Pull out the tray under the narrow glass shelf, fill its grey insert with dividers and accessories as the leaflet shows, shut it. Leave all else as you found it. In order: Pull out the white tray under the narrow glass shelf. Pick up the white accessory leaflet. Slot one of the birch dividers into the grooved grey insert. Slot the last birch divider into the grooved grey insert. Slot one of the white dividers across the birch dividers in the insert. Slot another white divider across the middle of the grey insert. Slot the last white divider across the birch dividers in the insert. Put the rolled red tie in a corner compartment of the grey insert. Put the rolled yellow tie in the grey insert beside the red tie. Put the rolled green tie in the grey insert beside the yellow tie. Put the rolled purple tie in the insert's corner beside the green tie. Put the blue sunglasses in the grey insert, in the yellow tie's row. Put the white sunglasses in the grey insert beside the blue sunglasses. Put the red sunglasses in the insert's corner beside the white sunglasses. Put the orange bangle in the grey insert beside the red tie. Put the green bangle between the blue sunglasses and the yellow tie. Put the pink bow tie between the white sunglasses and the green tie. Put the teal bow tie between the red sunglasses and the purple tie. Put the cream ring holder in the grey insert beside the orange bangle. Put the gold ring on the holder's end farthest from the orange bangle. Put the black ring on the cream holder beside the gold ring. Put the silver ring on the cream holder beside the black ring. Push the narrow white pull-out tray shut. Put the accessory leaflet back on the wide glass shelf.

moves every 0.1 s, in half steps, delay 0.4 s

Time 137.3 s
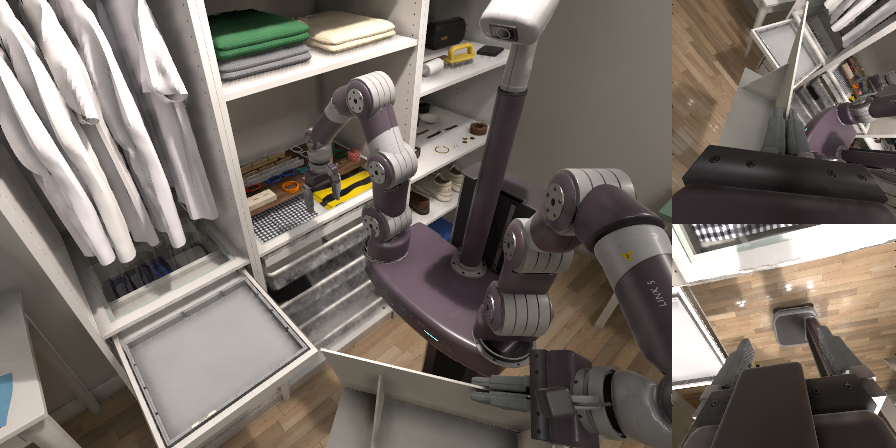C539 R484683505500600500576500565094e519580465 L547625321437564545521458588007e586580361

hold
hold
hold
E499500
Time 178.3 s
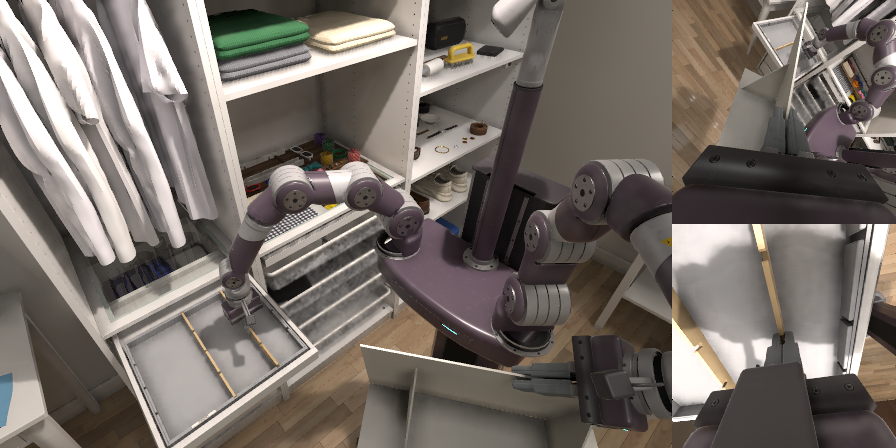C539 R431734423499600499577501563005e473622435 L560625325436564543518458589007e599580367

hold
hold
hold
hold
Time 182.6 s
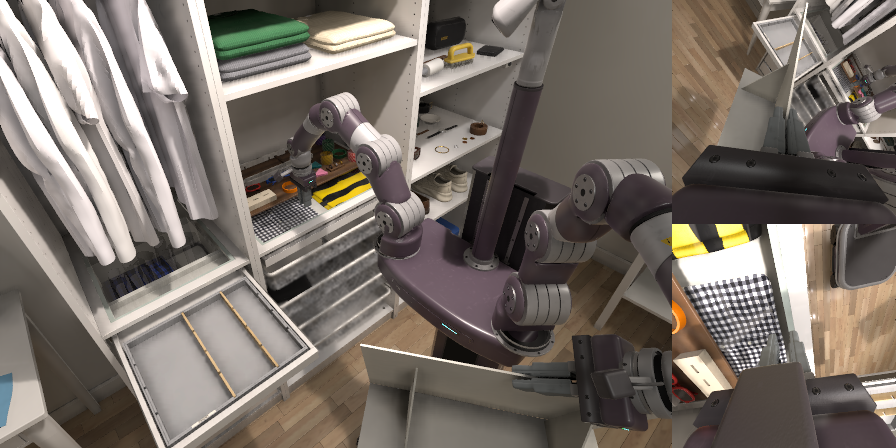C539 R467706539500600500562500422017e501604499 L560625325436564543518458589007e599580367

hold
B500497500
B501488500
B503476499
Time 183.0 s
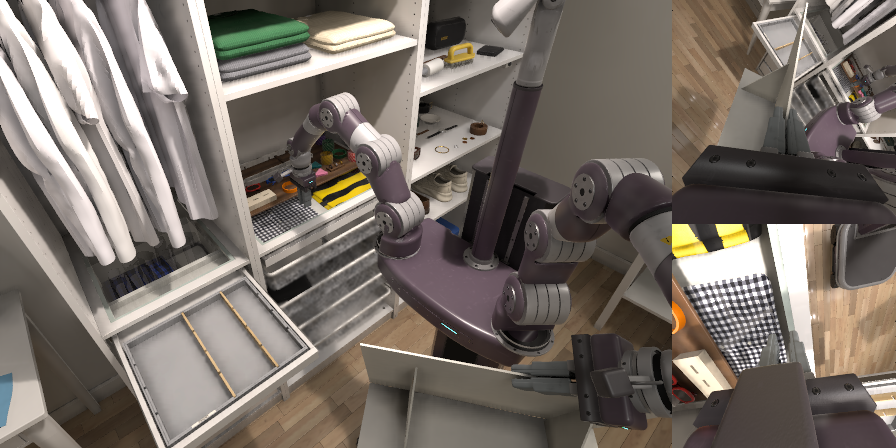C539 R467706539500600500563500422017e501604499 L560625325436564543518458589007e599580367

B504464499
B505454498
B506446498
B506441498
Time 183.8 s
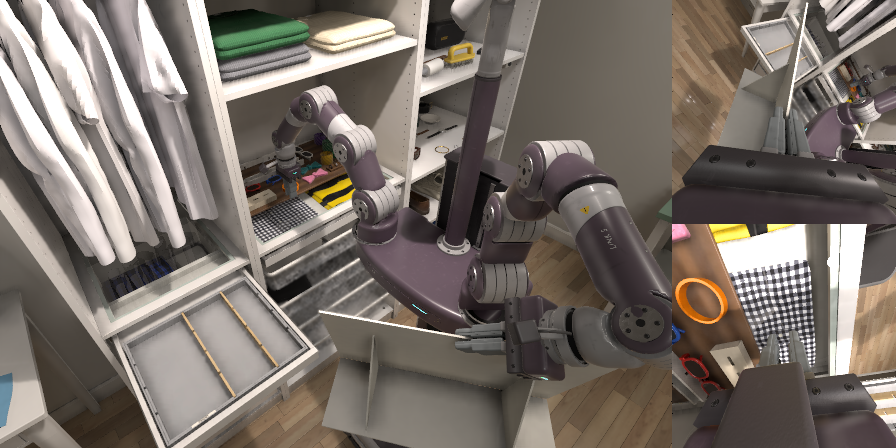C539 R450706556500600500562500422017e486604514 L542625342436564543518458589007e583580382

B505459499
B504470499
R504494494 B502483500
hold
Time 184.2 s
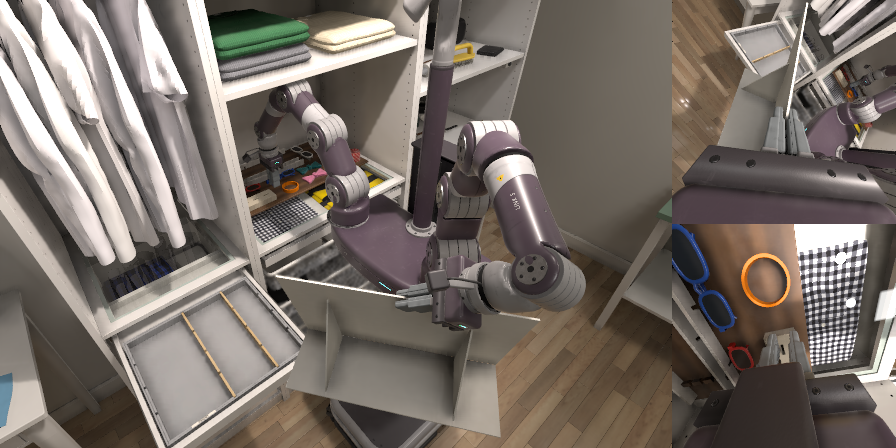C539 R432707575501600500562500421017e468604533 L523625361436564543519458589007e565580400

hold
hold
hold
hold
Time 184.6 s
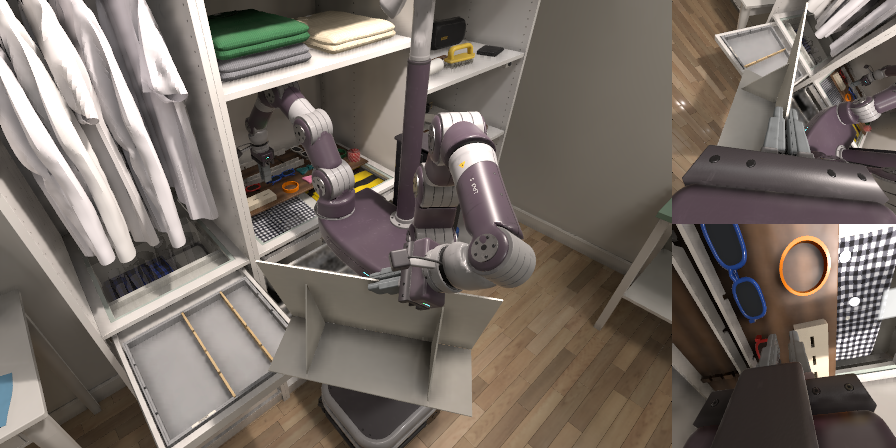C539 R424706583501600500561500421017e459603542 L515625368436564544519458589007e555580409

hold
hold
hold
hold
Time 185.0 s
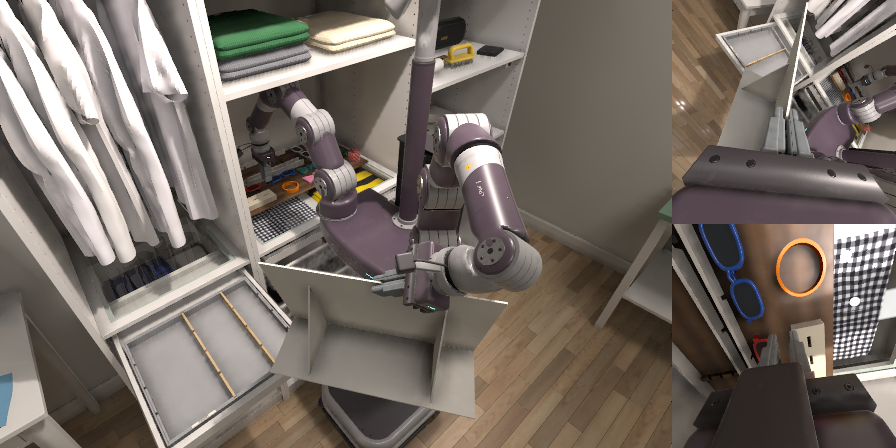C539 R425706582500600500562500421017e458604542 L516625368436563544519458589007e555580409

hold
hold
hold
hold
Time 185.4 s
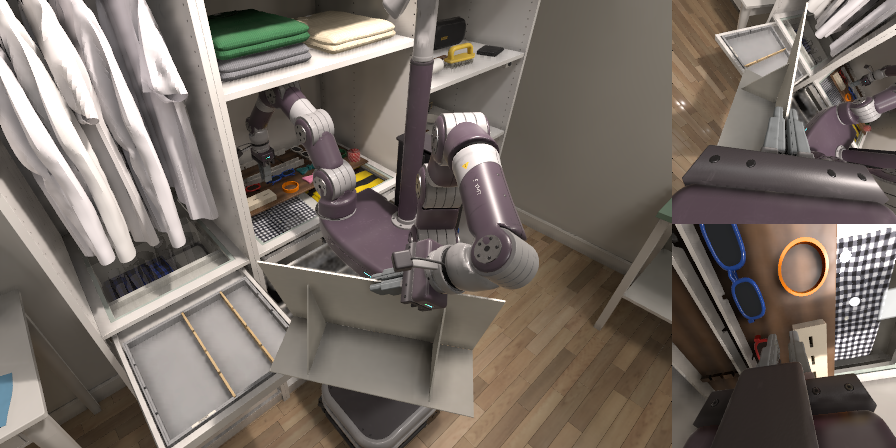C539 R425706583500600500562500421017e458604542 L515625368436564544519458589007e555580409

hold
hold
hold
hold
hold
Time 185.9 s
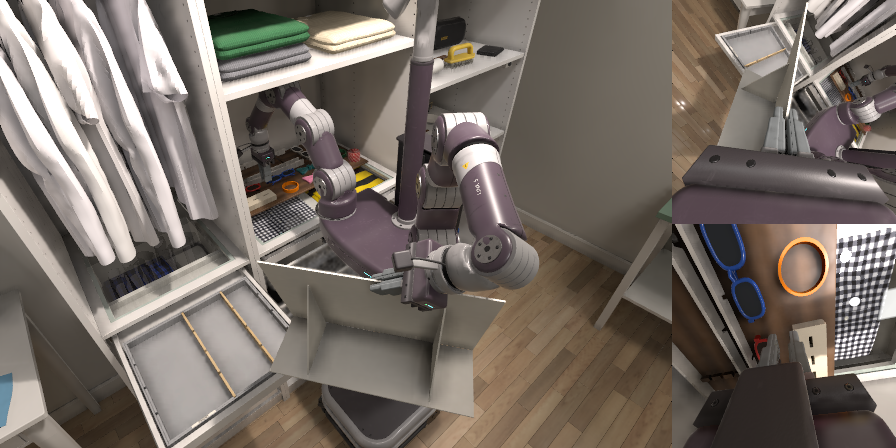C539 R425706583500600500562500421017e458604542 L515625368436564544519458589007e555580409

R499500504
R484506528
R467512553503498501500
R459516566503498503500
R460518566503498503500
R469522552503498503500
R480528536501498502500
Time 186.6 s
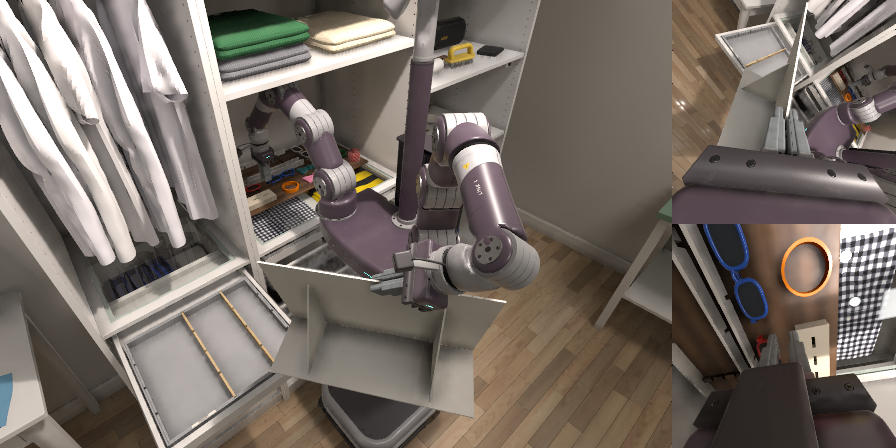C539 R423707585500600500562500421017e457606544 L516625368436563544519458589007e555580409

R491534518500498500500
R499534504499500498500
R499522498
R499506498500500500500
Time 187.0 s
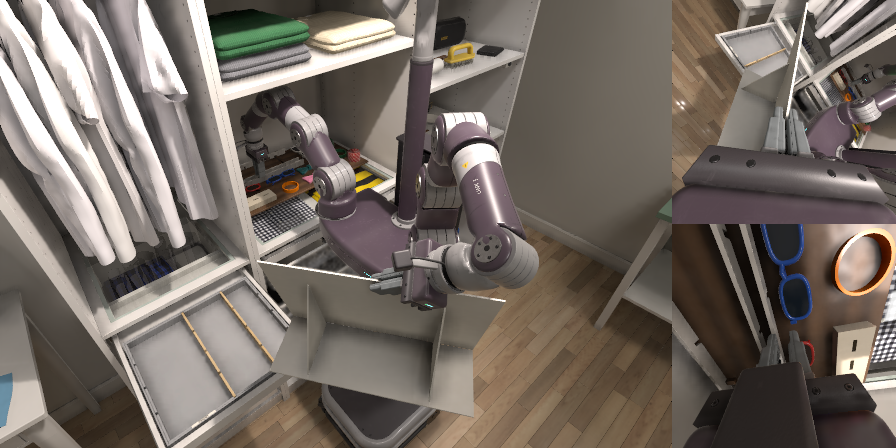C539 R415711598499600501563501422017e452617552 L515625368436564544519458589007e555580409

hold
hold
R502498499500500500483
hold
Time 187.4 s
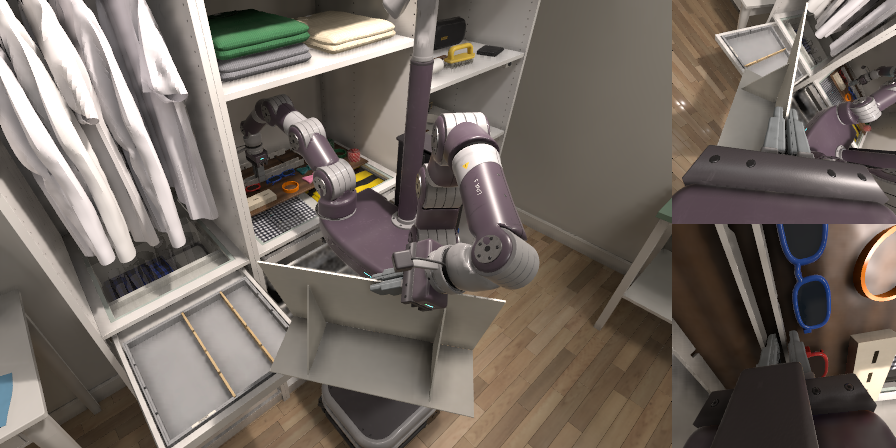C539 R414718601500600500563500422017e450624555 L515625368436564544519458589007e555580409

hold
hold
hold
hold
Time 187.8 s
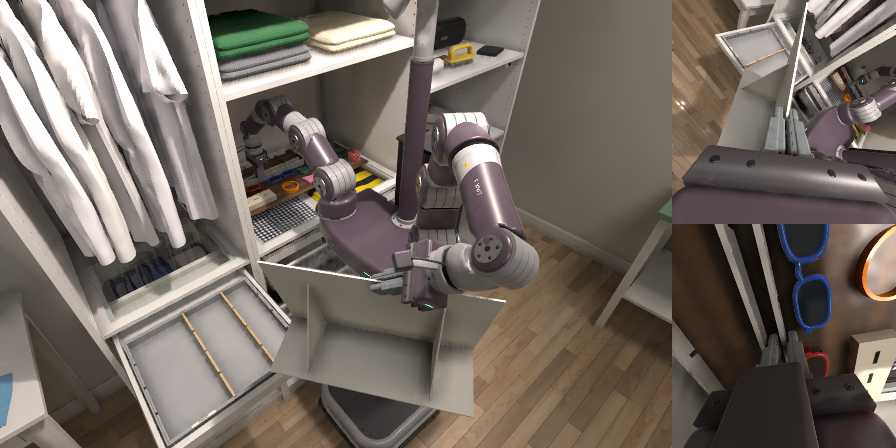C539 R414718601500600500563500423005e450624555 L515625368436564544519458589007e555580409

hold
hold
R503496497
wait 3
R500472500503500503500
R501448497506500504500
R511432488
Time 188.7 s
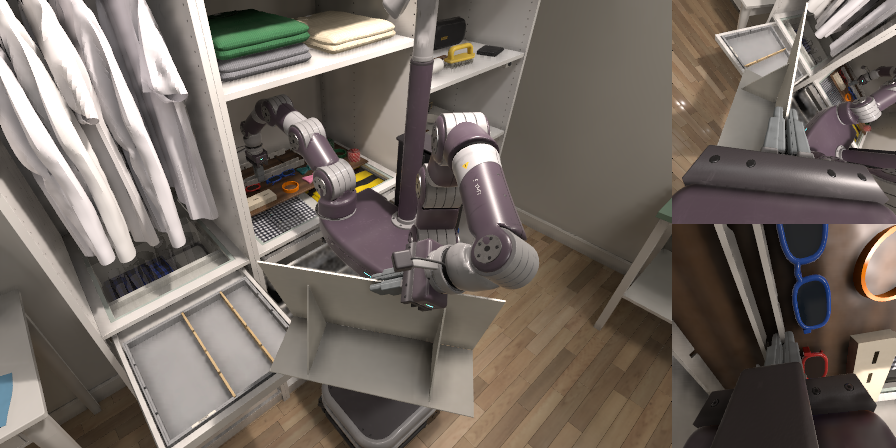C539 R414718601500600500563500423005e450624554 L515625368436564544519458589007e555580409

R518432479
R513454483500500500500
hold
hold
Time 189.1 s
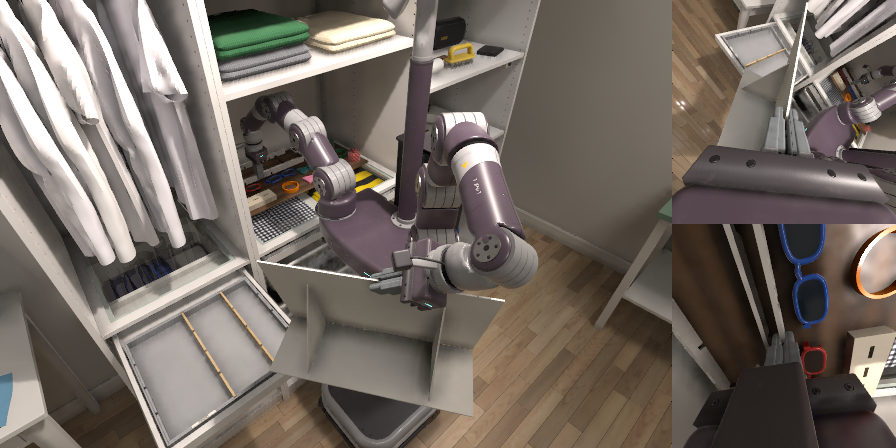C539 R414712601498600502563503423005e452619553 L515625368436564544519458589007e555580409

hold
R502498499
hold
B500507500
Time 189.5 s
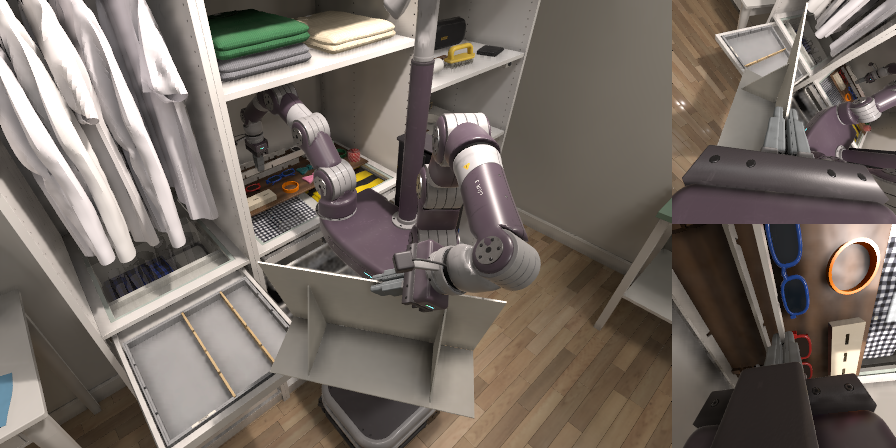C539 R416703598498600503563504423005e455612549 L516625368436563544519458589007e555580409

B500519500
B500532500
B501544501
B501554501
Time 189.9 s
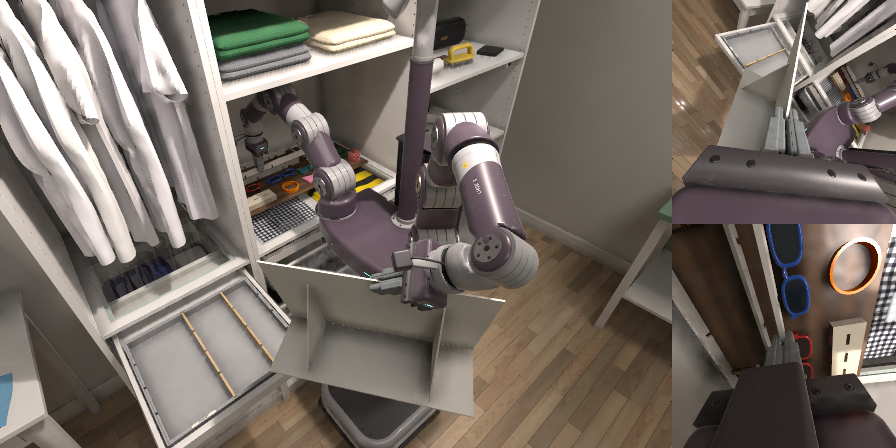C539 R416703598498600503563503423005e455612549 L515625368436564544519458589007e555580409

B500560501
B500562501
B501561501
B501558500
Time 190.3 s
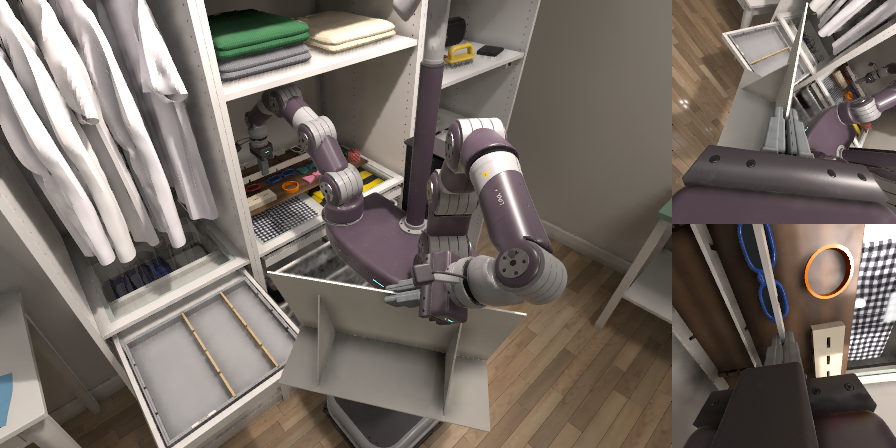C539 R424704588498600502563503423005e463611539 L523625359436564543519458589007e563580399

B500551500
B500542501
B500530501
B500516500
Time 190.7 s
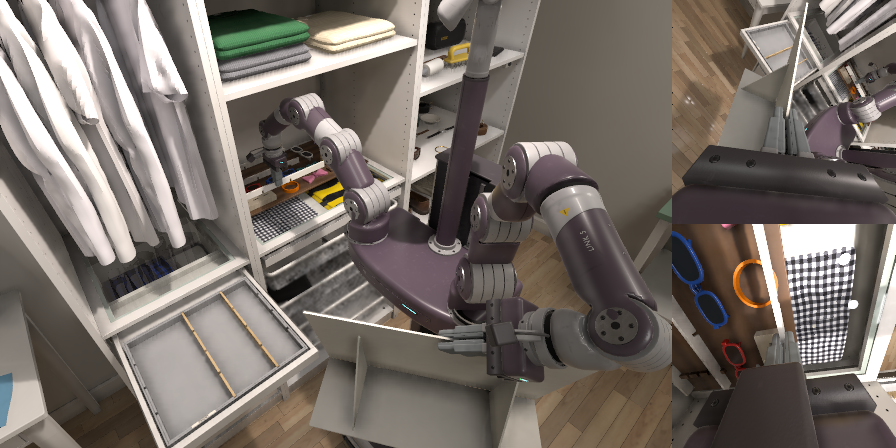C539 R440703567498600503564503423005e478612519 L540625337436563543519458589007e579580379

hold
hold
hold
hold
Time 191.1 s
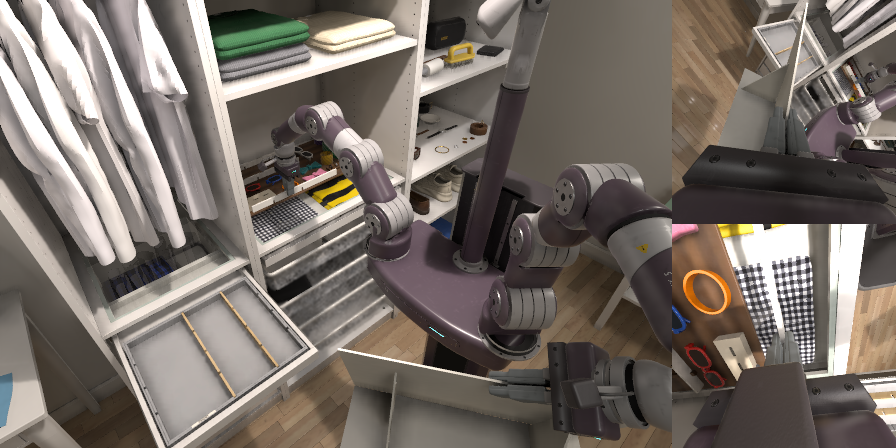C539 R452703551498600503564504423005e490612504 L553625322436563544519458589007e591580365

hold
R541496451
R572500412
R588500394
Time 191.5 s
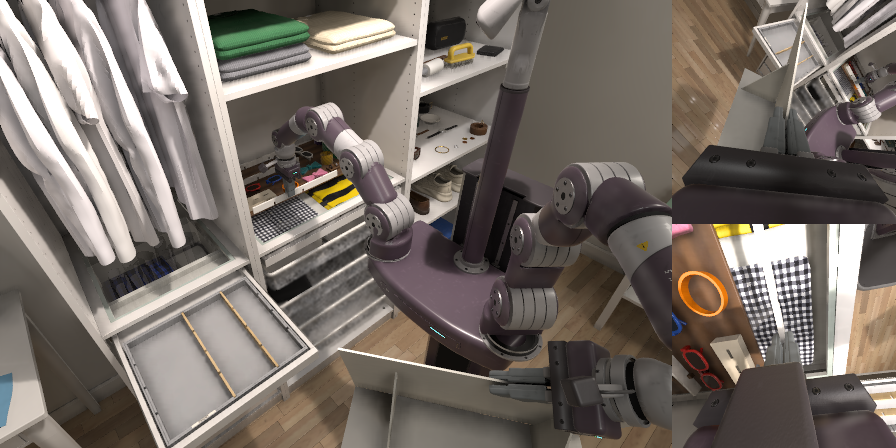C539 R452704552498600502564503423005e491612503 L552625323436564543519458589007e592580364

R589500391
R589500391
R586500390
R580502388
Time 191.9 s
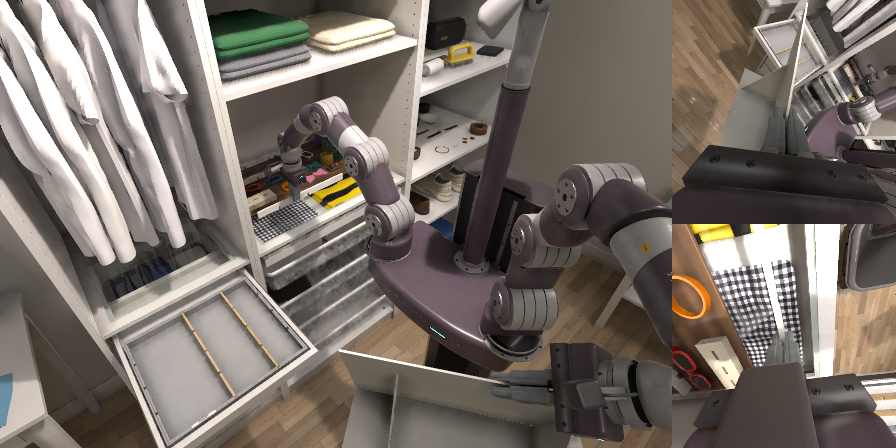C539 R459704543497600504564505423005e495604498 L552625322436564543519458589007e592580364

R571504382497498499500
R552506376497488499500
R530506371499474496500
R495508373499460496500
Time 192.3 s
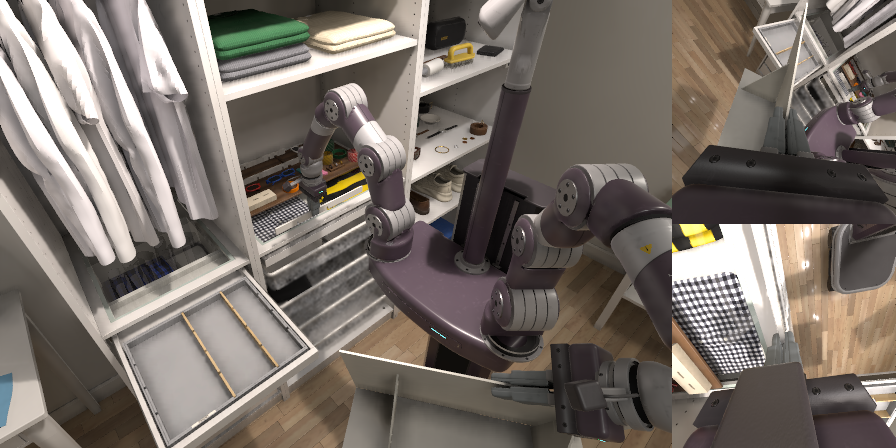C539 R478704520497600504564505423005e506592484 L553625322436564543519458589007e592580364

R464512375497452499500
R449512380496448499500
R447512387496444499500
R455512399496442499500
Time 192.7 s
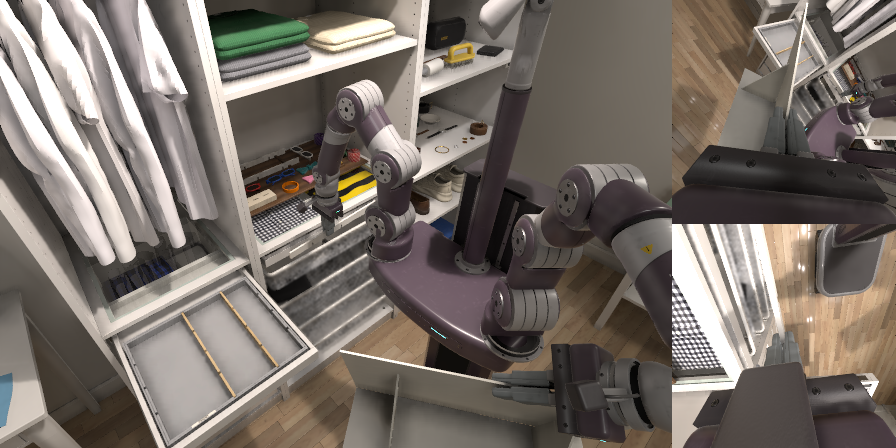C539 R489706494498600504570504429005e513587470 L553625322436563543519458589007e592580364

R465510410496442499500
R473508416496440499500
R474508418497440499500
R468508420497440499500
